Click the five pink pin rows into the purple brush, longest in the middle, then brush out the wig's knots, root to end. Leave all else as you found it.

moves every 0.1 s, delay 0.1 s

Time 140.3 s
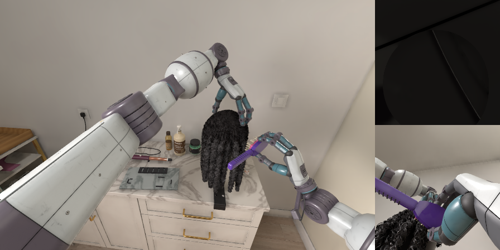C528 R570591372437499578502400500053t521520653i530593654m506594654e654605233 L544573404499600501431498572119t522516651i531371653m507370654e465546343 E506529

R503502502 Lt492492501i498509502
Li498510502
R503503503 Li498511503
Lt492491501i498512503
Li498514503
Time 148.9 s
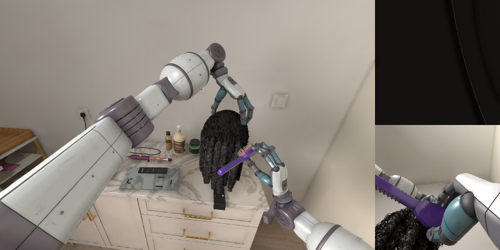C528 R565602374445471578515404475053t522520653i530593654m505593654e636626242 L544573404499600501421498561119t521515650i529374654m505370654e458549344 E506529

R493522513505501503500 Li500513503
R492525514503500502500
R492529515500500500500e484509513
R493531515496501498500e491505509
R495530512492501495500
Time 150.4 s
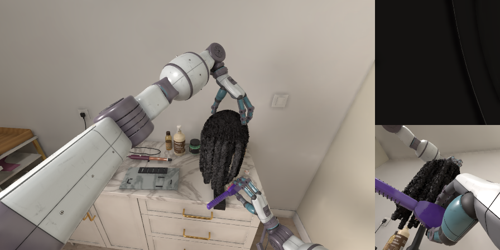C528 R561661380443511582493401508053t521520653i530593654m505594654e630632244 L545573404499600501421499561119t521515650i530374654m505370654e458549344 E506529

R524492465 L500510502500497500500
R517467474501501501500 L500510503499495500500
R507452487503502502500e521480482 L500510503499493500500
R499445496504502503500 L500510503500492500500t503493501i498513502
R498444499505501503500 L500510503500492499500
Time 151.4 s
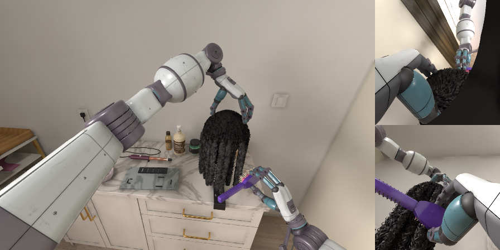C528 R568625365448509585494400507053t520520653i530593654m505594654e648616225 L544573403499600501412499547119t520514650i529373654m505369654e451553344 E506529

R498445499505501503500
R498445500504501503500 Lt503493502i499514503
R496447503504502503500e503495503
R490465513e495506513
R486484524502501501500
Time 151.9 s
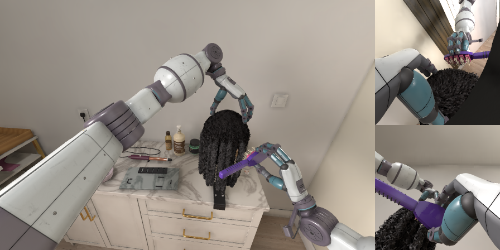C528 R567595365450501587499400500053t520520653i530593654m505594654e651611224 L544573404499600500411499546119t521515650i529374654m505369654e451553344 E506529

R487498525
R491501519 Li500514503
R496502510
hold
hold
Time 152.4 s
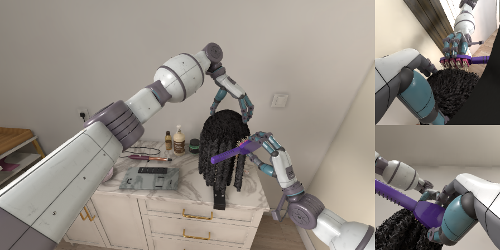C528 R562591373451499587499400498053t520520653i530593654m505593654e647616231 L544573403499600501411499546119t522515650i529374654m505369654e451553344 E506529

hold
hold
Lt502493501
R499502504501500501500
R500504501502499503500 L499510503
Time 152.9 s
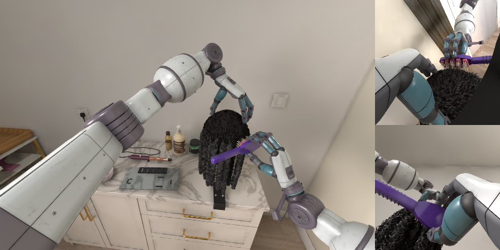C528 R562591373451499587499400498053t520520653i530593654m505593654e646616232 L544573404499600501411499545119t522515650i529374654m505369654e451553344 E506529

R501507499503499504500 Lt502494502i500514503
R500513500505500504500
R500517501506500504500 L499510502500499500500
R500519502507500505500
R500517503508500505500
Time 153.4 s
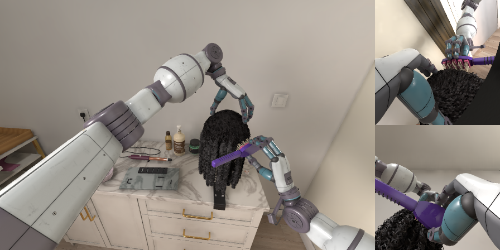C528 R562595372451490586505400491053t520520653i530593654m505593654e643620233 L545573403499600501411499545119t522516650i530375655m505369654e451553344 E506529

R499515503508500505500 Lt502493502
R499512504508500504500
R499512504507500504500 Lt502492502
R498513505507500504500 Lt502493502
R496516507507500505500
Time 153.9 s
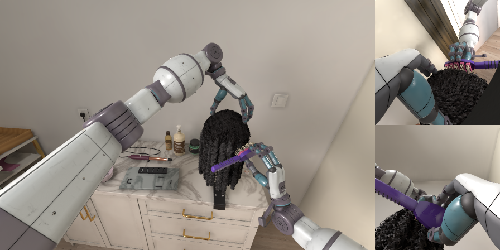C528 R562600372452475584512403478053t520520653i530593654m505593654e636628237 L545573403499600501411499545119t521516650i530375655m505369654e450553344 E506529

R495519510507501504500 Lt502493501
R494522513506500503500
R494524514503500502500e481510517
R494529513499500500500e486507512
R495530511495500498500e492504505
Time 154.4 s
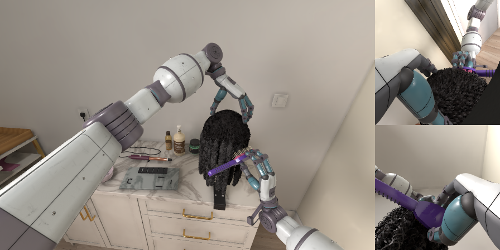C528 R560610376454462580518408466053t520520653i530593654m505593654e625636245 L545573403499600501411499545119t522514650i530373654m505369654e451553344 E506529

R495531509491500496500e501501498
R497531507488500494500
R499539505485500492500
R500547503485500492500
R501553501485500492500
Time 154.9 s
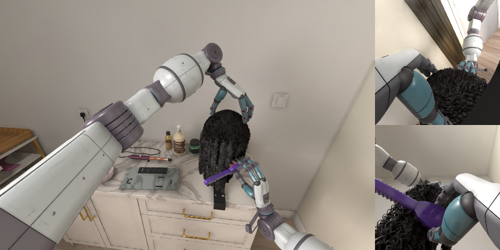C528 R558628380451478585511402481053t520520653i530593654m505593654e626636244 L544573403499600501411499545119t521515650i530374654m505369654e450553344 E506529

R500555500486500493500 Lt501494502
R501556500486500493500e503498494
R502554497486500492500e505497494
R507549489485500492500e512493486
R512539477486500493500e519490476
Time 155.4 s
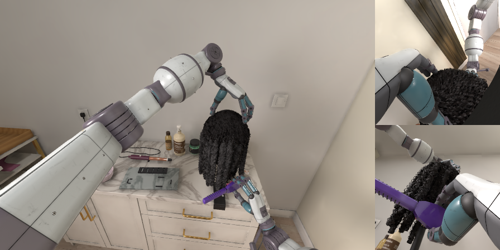C528 R558654380450503587499400503053t520519653i530593654m505593654e627636240 L545573403499600501411499545119t521516650i530375655m505369654e450553344 E506529

R519514466e526484468 L499510503499498500500
R520487465499501499500e527480467 L499510503499496500500t501492502
R513464476502501501500t506548485i500469492 L499510503499495500500t502493502
R504450489504501502500 L499510503500494500500
R499444497505501502500 L499510503500492499500
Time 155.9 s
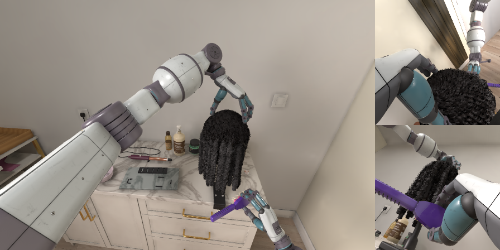C528 R566660365452518586492402517053t520519653i530593654m505593654e638628226 L544573404499600500409499541119t520515650i531375655m505369654e449553344 E506529

R497444499504502503500 L498510503500492499500
R498443500504502503500e510489494 L498510503499492500500t504493501i498513502
R498445499505502502500e509489496 L499510503499493500500e489505500
R498444500505502502500e508490497 L499510503499494500500t505494501i497513503
R497444500505502503500 Lt505493502
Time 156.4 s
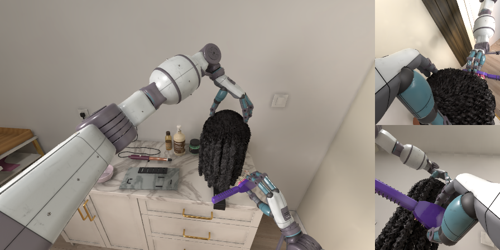C528 R565632364454511588496401510053t521519653i530593655m505593654e645621221 L545573403499600500405499531119t520514650i531374654m505369654e445555344 E506529

R497444499504501503500
R498445499504501502500 L499510503500498500500
R498445500505502502500e502497501 L499510503500498500500t504493502i499514503
R496451505504502502500e498502506
R491469517503501502500e490511517 L498510503
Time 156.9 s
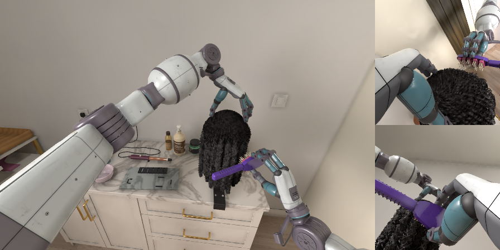C528 R563600363457502590499400502053t521519653i530593655m505593654e647618220 L545573404499600501404499527119t521515650i529374655m505369654e444555344 E506529

R488487526e485517525
R489499525e486515523 Lt504493502
R493502517e491509515
R497501509e495504507 Li499514503
Re498501502
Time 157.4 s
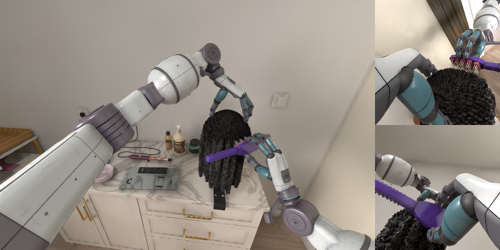C528 R559591371458499591501400499053t521519653i530593655m505593654e642624229 L545573403499600500404499527119t522515650i529374654m505369654e444554344 E506529

hold
hold
hold
Li500514503
hold
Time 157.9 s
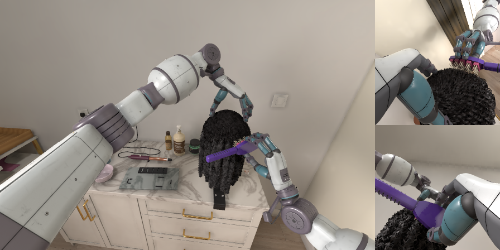C528 R558591372458499591501400499053t521519653i530593655m505593654e641624229 L545573404499600501404499527119t521515651i529374655m505369654e444555344 E506529

hold
hold
hold
hold
R500503501502501501500
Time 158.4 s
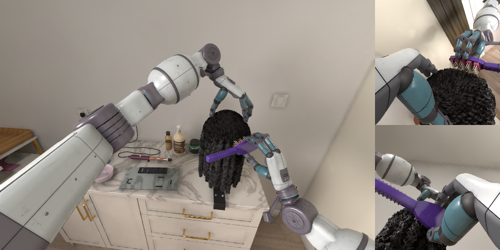C528 R558591372458499591501400499053t521519653i530593655m505593654e641624229 L545573404499600501404499527119t522515651i530374655m505369654e444555344 E506529

R501506500504502502500
R501512501506502503500
R500516502507501503500
R500518502507500503500 Lt503494502
R500517503508500504500
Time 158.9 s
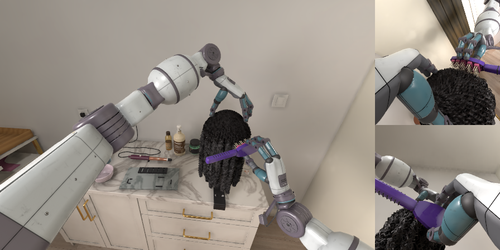C528 R559595371460490591504400491053t521519653i530593655m505593654e638627230 L545573404499600501404499527119t522515651i530374655m505369654e444555344 E506529

R499516503508500504500
R498515504508500503500
R498514505507500503500
R499513506507500503500 L498510503
R498516508508500504500 Lt503494501
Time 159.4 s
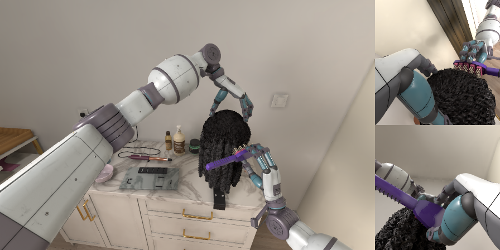C528 R559601372460474588510403476053t522520653i530593655m505593654e632633235 L545573404499600501404499527119t521515651i530374655m505369654e444555344 E506529

R497519511508501504500
R495523513506501503500
R494525515503501501500e483509516
R495528515499501500500e487506513
R496530515496501499500 Lt504494502
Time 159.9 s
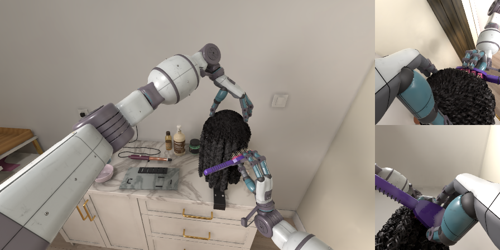C528 R558609374462461584516408465053t522520653i530593655m505593654e623639242 L545573404499600501404499527119t521514651i530374654m505369654e444555344 E506529

R496531512491501496500
R496531509487500494500 Lt503494502
R498538506484500493500 Lt503493502
R499546503484500494500
R500553501484500494500e507498488
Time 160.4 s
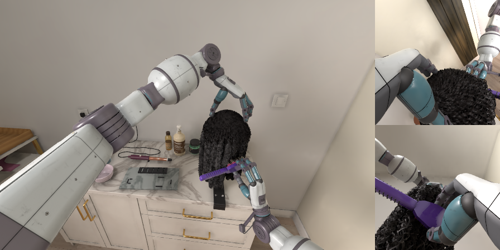C528 R555624379460474588510403476053t522520653i530593655m505593654e622640242 L545573404499600501404499527119t522515651i530374655m505369654e444555344 E506529

R501555500485500494500e506498491
R501556500486500494500e504499492 Lt503494501
R501555498486500494500
R505550490485500493500 Lt502494501
R510541479485500493500t503548485m501483495
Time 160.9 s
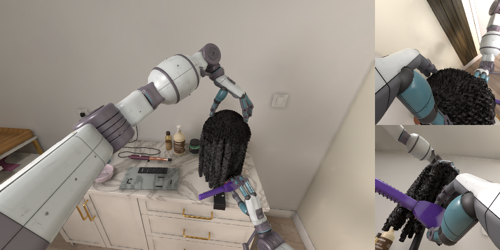C528 R556656379459505591499400505053t522519653i530593655m505593654e624639237 L545573404499600501404499527119t522514651i530374654m505369654e444554344 E506529

R515518467 L499510502499498500500t502494502
R517491462 L499510502499497500500
R511467471502501501500e524481472 L498509502500495500500i499514503
R504452486504502502500 L497509503500493500500
R498445497505502502500 L497510503500492500500t504493502
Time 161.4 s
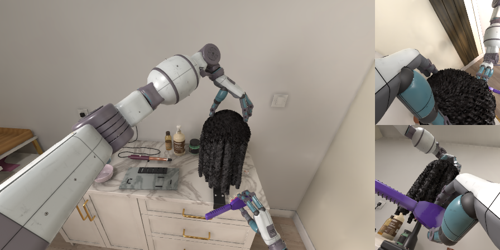C528 R562663365460519590493402518053t520520653i531593655m506594654e634633222 L545573403499600500403499525119t521516650i530375655m505369654e443555344 E506529

R497444500504501502500 L497510503499492500500
R497444499504501502500e508492495 L498510503499493500500
R498444499505502502500e507493496 L498510503500493500500t505495501
R498444499505502502500e504495497 L498510503500494499500t505495501i498514503
R497443500505502502500e502497498 L498510502500496499500t505495501
